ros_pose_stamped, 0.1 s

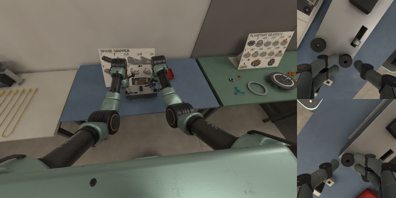R 611 -109 907, 0 0 -100, 70 72 0, 27, tips 0 -22 145, 12 21 146, -12 22 146. L 610 103 906, 0 0 -100, -87 -48 0, 26, tips 0 22 145, 12 -22 146, -12 -21 146. Base. Camera 125 -7 1530, 54 -5 -84, -10 -100 0
right_pose: {position: {x: 0.6115, y: -0.1086, z: 0.9069}, orientation: {x: -0.375, y: -0.927, z: 0.000, w: 0.000}}
right_gripper: {position: 0.0266}
right_thumb: {thumb_x: 0.0000, thumb_y: -0.0222, thumb_z: 0.1450}
right_index: {index_x: 0.0115, index_y: 0.0212, index_z: 0.1462}
right_middle: {middle_x: -0.0115, middle_y: 0.0219, middle_z: 0.1464}
left_pose: {position: {x: 0.6099, y: 0.1027, z: 0.9064}, orientation: {x: -0.862, y: 0.508, z: 0.000, w: 0.000}}
left_gripper: {position: 0.0264}
left_thumb: {thumb_x: 0.0000, thumb_y: 0.0221, thumb_z: 0.1453}
left_index: {index_x: 0.0115, index_y: -0.0215, index_z: 0.1463}
left_middle: {middle_x: -0.0115, middle_y: -0.0211, middle_z: 0.1461}
base: {forward: 0.0000, left: 0.0000, turn_left: 0.000}

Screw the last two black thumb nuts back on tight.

right_pose: {position: {x: 0.6127, y: -0.1096, z: 0.9067}, orientation: {x: -0.131, y: -0.991, z: 0.000, w: 0.001}}
right_gripper: {position: 0.0264}
right_thumb: {thumb_x: 0.0000, thumb_y: -0.0218, thumb_z: 0.1450}
right_index: {index_x: 0.0115, index_y: 0.0208, index_z: 0.1461}
right_middle: {middle_x: -0.0115, middle_y: 0.0223, middle_z: 0.1464}
left_pose: {position: {x: 0.6112, y: 0.1017, z: 0.9062}, orientation: {x: -0.961, y: 0.276, z: 0.001, w: 0.000}}
left_gripper: {position: 0.0261}
left_thumb: {thumb_x: 0.0000, thumb_y: 0.0223, thumb_z: 0.1453}
left_index: {index_x: 0.0115, index_y: -0.0216, index_z: 0.1462}
left_middle: {middle_x: -0.0115, middle_y: -0.0212, middle_z: 0.1460}
base: {forward: 0.0001, left: 0.0000, turn_left: 0.000}
